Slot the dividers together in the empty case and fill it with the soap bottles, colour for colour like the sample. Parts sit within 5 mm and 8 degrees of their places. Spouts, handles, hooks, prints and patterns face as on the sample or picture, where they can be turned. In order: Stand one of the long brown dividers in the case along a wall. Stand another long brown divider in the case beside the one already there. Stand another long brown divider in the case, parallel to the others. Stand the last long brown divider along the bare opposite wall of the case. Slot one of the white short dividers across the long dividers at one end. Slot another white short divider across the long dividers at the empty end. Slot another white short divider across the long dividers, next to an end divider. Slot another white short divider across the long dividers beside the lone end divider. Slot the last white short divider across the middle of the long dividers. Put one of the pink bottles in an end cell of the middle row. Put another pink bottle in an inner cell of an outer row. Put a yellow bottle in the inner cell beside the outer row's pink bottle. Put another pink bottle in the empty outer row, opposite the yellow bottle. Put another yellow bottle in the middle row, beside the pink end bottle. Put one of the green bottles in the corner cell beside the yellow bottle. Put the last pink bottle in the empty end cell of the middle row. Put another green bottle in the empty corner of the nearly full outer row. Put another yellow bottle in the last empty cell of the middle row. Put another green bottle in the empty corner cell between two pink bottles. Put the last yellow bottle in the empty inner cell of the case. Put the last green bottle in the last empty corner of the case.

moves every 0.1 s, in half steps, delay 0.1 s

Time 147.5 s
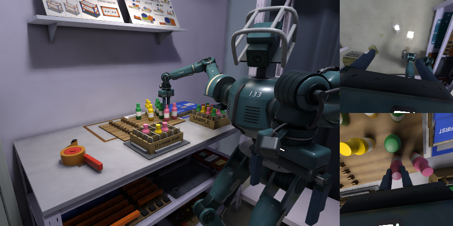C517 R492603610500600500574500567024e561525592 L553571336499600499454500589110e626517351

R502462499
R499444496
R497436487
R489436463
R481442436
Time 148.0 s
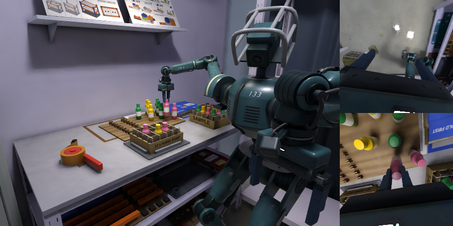C517 R491590608500600500574500567024e563522591 L552571336499600499454500589110e626517351

R476452417
R475462408499498498500
R474472404
R473478402
R471482404
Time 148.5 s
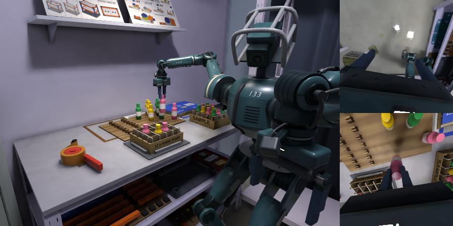C517 R484579584501600500574499568024e560517588 L552571336500600499454500589110e626517351

R470484402
R470486402499500498500
R471490401
R473492402
R473494402
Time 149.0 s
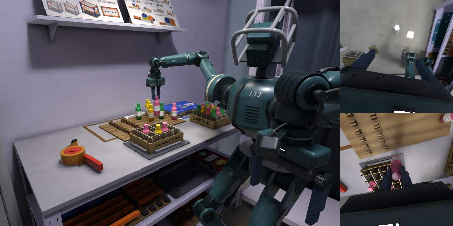C517 R476575556502600500574499567024e547516586 L552571336500600499454500589110e626517351

R470498402e435492472
R469500400e434482460
R471504404e441476452
R474508414497500500500
R481514439
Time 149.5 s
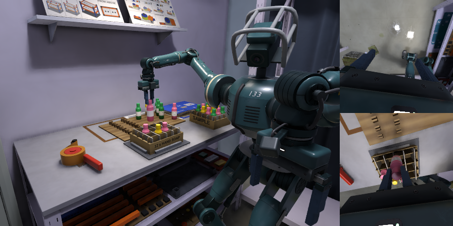C517 R469576530502600499574499567024e529512576 L552571336500600499454500589110e626517351

R488516464
R493508485
hold
hold
hold
R501510502501500502500
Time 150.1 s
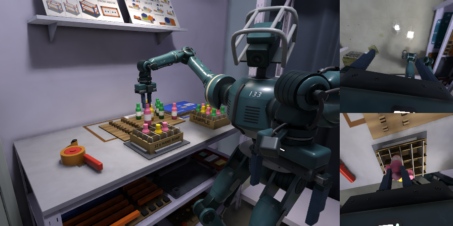C517 R467578523502600498574500567024e523510570 L553571336499600499454500589110e626517351

R501520502502500503500
R500522500
R500522500
R500524500
R500526500
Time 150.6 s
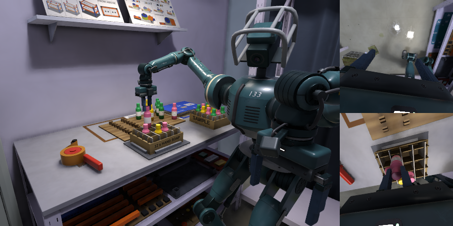C517 R467583523501600499574500567024e523511571 L552571336499600499454500589110e626517351

R500528500
R500530500
R500530500
R500530500
R500530500501500502500
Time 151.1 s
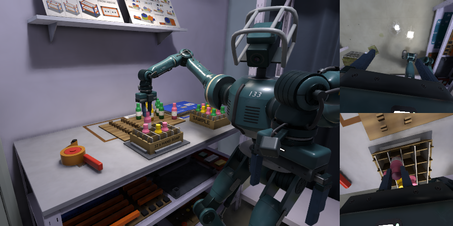C517 R467591523501600499574500567024e521514571 L552571336499600499454500589110e626517351

R500532500
R500532500
R500530500
R500526500
R500520500
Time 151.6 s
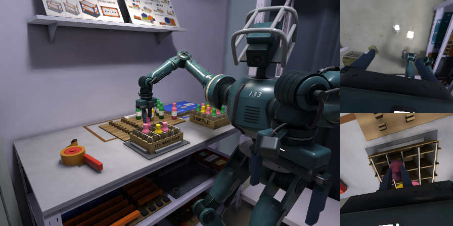C517 R467600523500600500574500567024e518516571 L552571336499600499454500589110e626517351

R500510500
hold
hold
R500502500500500500511
hold
hold
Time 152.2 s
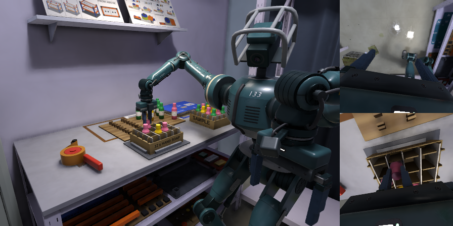C517 R467602523500600500574500567025e517517570 L553571336499600499454500589110e626517351

hold
hold
hold
R500484500
R498464501
R499448506
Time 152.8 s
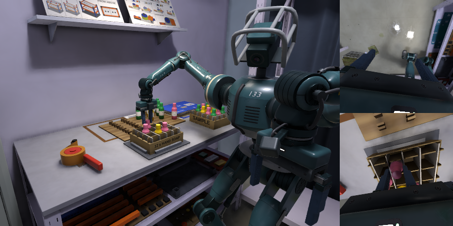C517 R467600523500600500574500567035e518517571 L552571336500600499454500589110e626517351

R501442514500500500507
R499446541e533492520
R498454570
R497468588
R496480596
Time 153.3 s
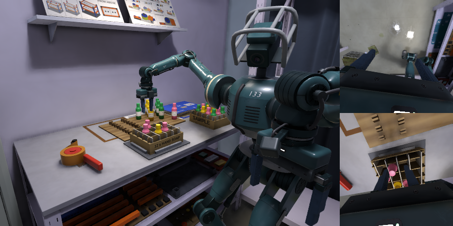C517 R466586534500600499574501567042e526515576 L553571336499600499454500589110e626517351

R497488601
R497494601502500499500e534508522
R495498602e529502515
R495500602e525504513
R495504602e520508513
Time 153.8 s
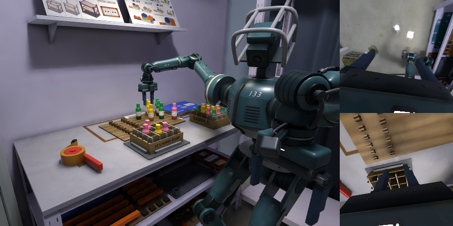C517 R465583562500600499574500567042e536519584 L553571336499600499454500589110e626517351

R495506602500500500500e515508509
R497508601
R496510599
R496514599
R496516596
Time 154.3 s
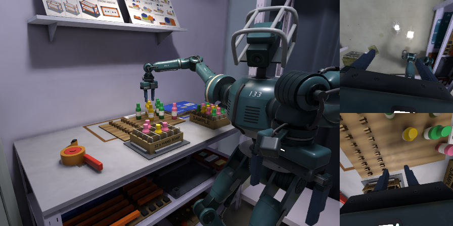C517 R464586590500600499574500568042e539523587 L553571336499600499454500589110e626517351

R496520589
R497522581
R497524558
R498522534
R498512514
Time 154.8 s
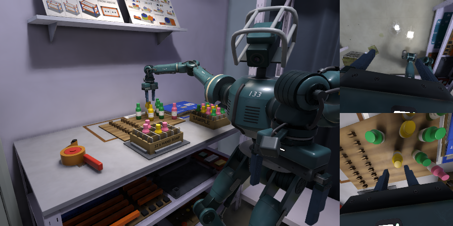C517 R463592611501600500574500568042e535530588 L552571336499600499454500589110e626517351

hold
R500500500
hold
R500502500
R500512500
R500526500
R500536500
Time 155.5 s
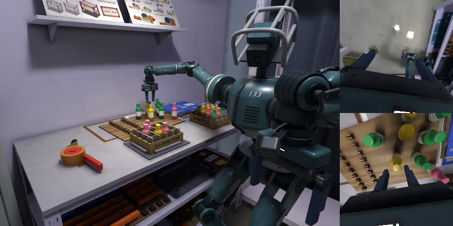C517 R463594612500600500574500568042e534531589 L553571336499600499454500589110e626517351

R500538500501500502500
R500534500
R501524502
R500514500
hold
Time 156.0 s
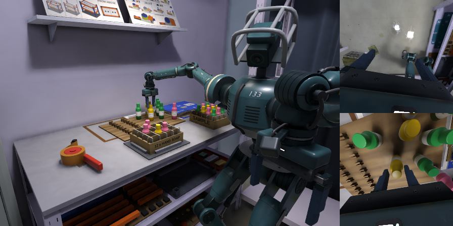C517 R463603612500600501574500568042e534533589 L553571336499600499454500589110e626517351

R500500500
R501500502500500500479
hold
hold
hold
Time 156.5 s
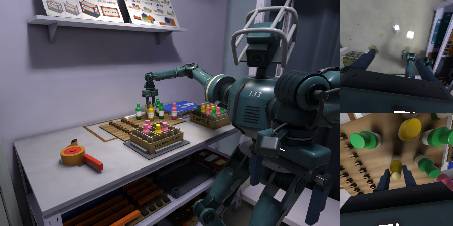C517 R463603612500600501574500568030e534534589 L553571336499600499454500589110e626517351

hold
hold
R500480500500500500496
R499460498
R501440494
R503430485
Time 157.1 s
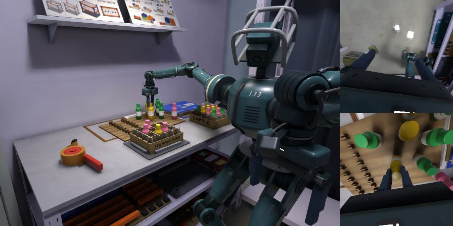C517 R463599612500600501574500568024e534532589 L552571336499600499454500589110e626517351

R505426461
R507428434
R509434417
R512442410
R512450407
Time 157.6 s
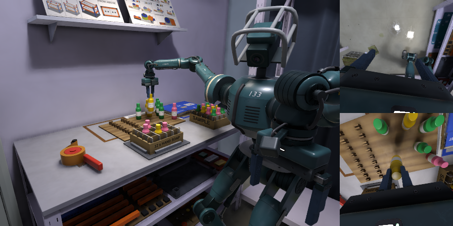C517 R465580599500600501574499567024e540522587 L553571336500600499454500589110e626517351

R512454405499500498500
R511458403
R511462400
R511466400
R512468397
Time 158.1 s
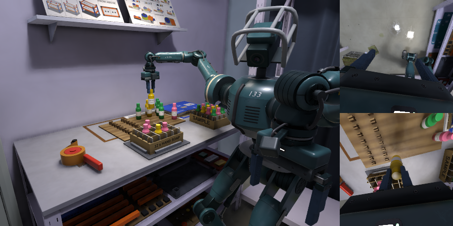C517 R468568572500600501574499567024e543514583 L552571336500600499454500589110e626517351

R512472397e489468473
R512476397e486466468
R511480396e482468466
R511486396e479468463
R511494393e475472461
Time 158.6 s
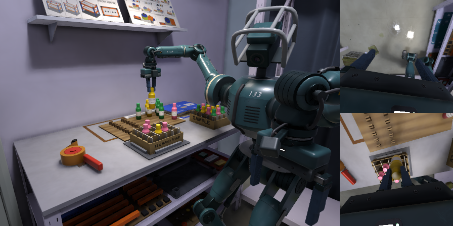C517 R472560544501600501574499567024e539505576 L553571336500600499454500589110e626517351

R511504396e464488470
R508524405e461496472
R507544421
R504560449
R500570477
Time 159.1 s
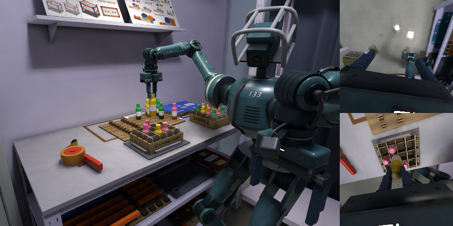C517 R475565517501600500574499567024e531501566 L552571336500600499454500589110e626517351

R498562494
R500546500
R500522500
hold
hold
